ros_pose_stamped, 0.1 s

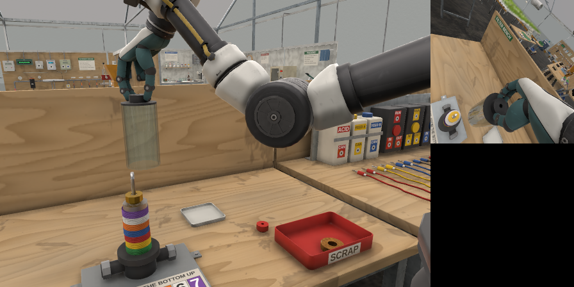R 643 -283 364, 0 -1 -100, 100 -9 0, 30, tips 15 25 124, 24 70 125, 6 70 125, -10 42 56, -22 42 51. Base. Camera 227 232 413, 41 -88 -24, -91 -41 -1
pose: {position: {x: 0.6431, y: -0.2832, z: 0.3637}, orientation: {x: 0.740, y: 0.673, z: -0.001, w: 0.004}}
gripper: {position: 0.0302}
thumb: {thumb_x: 0.0150, thumb_y: 0.0248, thumb_z: 0.1241}
index: {index_x: 0.0241, index_y: 0.0701, index_z: 0.1253}
middle: {middle_x: 0.0065, middle_y: 0.0700, middle_z: 0.1251}
ring: {ring_x: -0.0103, ring_y: 0.0419, ring_z: 0.0560}
little: {little_x: -0.0218, little_y: 0.0418, little_z: 0.0506}
base: {forward: 0.0000, left: 0.0000, turn_left: 0.000}

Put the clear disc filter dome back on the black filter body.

pose: {position: {x: 0.6295, y: -0.2460, z: 0.3969}, orientation: {x: 0.709, y: 0.705, z: -0.001, w: 0.003}}
gripper: {position: 0.0154}
thumb: {thumb_x: 0.0172, thumb_y: 0.0518, thumb_z: 0.1150}
index: {index_x: 0.0220, index_y: 0.0550, index_z: 0.1213}
middle: {middle_x: 0.0061, middle_y: 0.0569, middle_z: 0.1207}
ring: {ring_x: -0.0105, ring_y: 0.0421, ring_z: 0.0558}
little: {little_x: -0.0214, little_y: 0.0418, little_z: 0.0505}
base: {forward: -0.0001, left: -0.0002, turn_left: 0.000}
